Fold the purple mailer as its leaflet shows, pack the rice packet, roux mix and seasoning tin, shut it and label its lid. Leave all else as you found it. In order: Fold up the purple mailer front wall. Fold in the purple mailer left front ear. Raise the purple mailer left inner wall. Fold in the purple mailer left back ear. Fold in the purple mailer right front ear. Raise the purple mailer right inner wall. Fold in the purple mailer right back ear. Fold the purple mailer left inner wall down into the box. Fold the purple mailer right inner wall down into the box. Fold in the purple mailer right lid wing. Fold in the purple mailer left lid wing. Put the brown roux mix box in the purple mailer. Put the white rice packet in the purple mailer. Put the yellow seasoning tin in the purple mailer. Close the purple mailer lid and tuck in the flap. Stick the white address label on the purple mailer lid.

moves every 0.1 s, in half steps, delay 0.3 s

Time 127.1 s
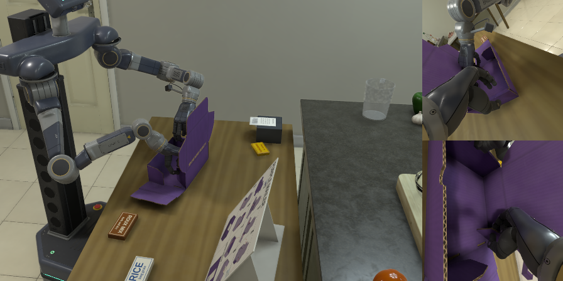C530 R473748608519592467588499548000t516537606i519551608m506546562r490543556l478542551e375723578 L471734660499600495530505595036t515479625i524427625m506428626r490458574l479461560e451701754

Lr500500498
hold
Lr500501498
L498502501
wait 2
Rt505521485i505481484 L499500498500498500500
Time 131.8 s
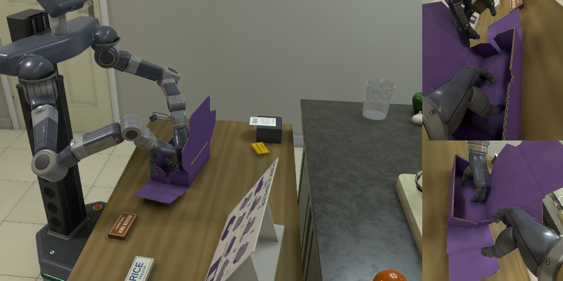C530 R460733593504600495581499558070t515506624i524589625m506593625r490540566l478539559e369712566 L471754638502600500475501597059t515490624i524417625m506414625r490460567l479461559e453706741

R487498464522522511500t500502500i500495500m500495500 Lm500503500
R487498462523524510500i500497500m500495500 L498534505
R487498464523524508500t500503500m500497500 Li500494499m500501500
R486498465523522508500t500503499i500497499 Lt501493500i500501500m500503500r500500498l500500499
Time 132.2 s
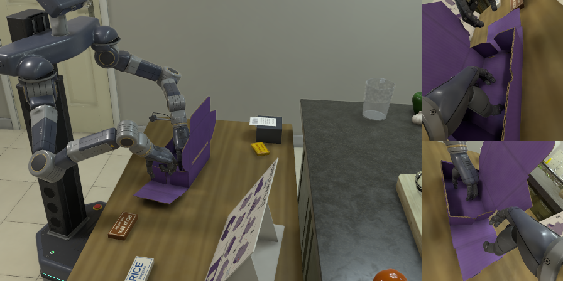C530 R457732586495599512590500544045t515517624i524576625m506578625r490540566l478539559e367712566 L472754638502600500474501597060t515489624i524415626m506414625r490460567l479461559e453706741

R486498465523522508500t501513497i499493498m500493498r500500498l501500498 Lt501487499i499505500m500505499r500500497l500500497
R487498464524522505500t500501500i501500500m500499500r499500500l501500500e482502499 Lt501484499i499509501m500507500
R488498466523522504500i500502501m500501500r500500501 Lr500500497l501499497
R486498465523522504500r500500501l500500501 L499532507i499511501m500504500r500500497l501499498
